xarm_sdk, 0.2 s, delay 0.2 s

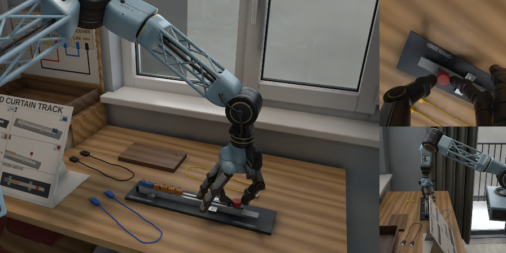R 662 -392 59, 1 0 -100, -63 77 -1, 24, tips 0 -23 176, 30 100 175, 0 24 178, -30 99 175. Camera -116 -736 666, 76 50 -42, 55 -83 1
arm.set_servo_cartesian([661.9, -391.9, 58.9, -179.6, 0.4, -140.6])
arm.set_gripper_position(133)
arm.move_thumb(0.0, -23.4, 175.8)
arm.move_index(30.3, 99.7, 174.8)
arm.move_middle(0.0, 23.7, 178.2)
arm.move_ring(-30.3, 99.3, 175.0)

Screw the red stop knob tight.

arm.set_servo_cartesian([660.3, -391.2, 58.6, -179.9, 0.2, -100.2])
arm.set_gripper_position(179)
arm.move_thumb(0.0, -28.4, 175.8)
arm.move_index(30.3, 104.7, 171.8)
arm.move_middle(0.0, 27.7, 178.2)
arm.move_ring(-30.3, 104.3, 172.0)
